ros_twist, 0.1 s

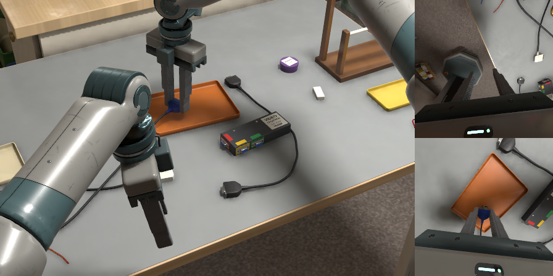R 666 -513 37, 0 2 -100, -97 24 0, 33. L 493 -93 142, -15 -9 -98, 55 -84 0, 54. Camera 183 463 860, 29 -70 -65, -92 -39 0

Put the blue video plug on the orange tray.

right_twist: {linear: {x: 0.002, y: -0.008, z: -0.015}, angular: {x: 0.00, y: 0.00, z: 0.00}}
right_gripper: {position: 0.023}
left_twist: {linear: {x: 0.000, y: 0.000, z: 0.000}, angular: {x: 0.00, y: 0.00, z: 0.00}}
left_gripper: {position: 0.054}
